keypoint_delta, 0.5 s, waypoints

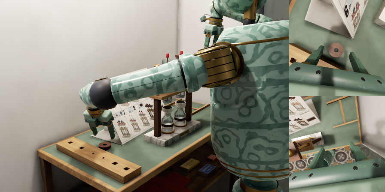R 335 185 1532, -14 98 11, 65 0 76, 71. L -179 495 1157, 14 94 32, 90 2 -43, 76. Base. Camera 564, 0 27 96, 100 2 0

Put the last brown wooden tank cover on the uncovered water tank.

R500500500 L501548504500501498499502497 B500500500
